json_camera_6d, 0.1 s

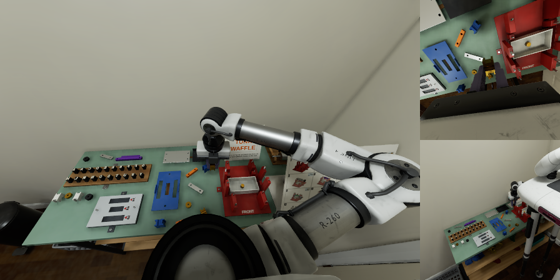R 11 100 557, -1 68 73, 100 2 0, 21. Base. Camera 656, 0 -68 -73
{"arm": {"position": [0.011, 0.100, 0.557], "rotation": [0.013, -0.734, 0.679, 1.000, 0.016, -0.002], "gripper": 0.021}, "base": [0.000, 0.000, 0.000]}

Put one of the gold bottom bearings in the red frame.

{"arm": {"position": [0.053, 0.116, 0.545], "rotation": [-0.057, -0.733, 0.678, 0.998, -0.041, 0.040], "gripper": 0.011}, "base": [0.000, 0.000, 0.000]}
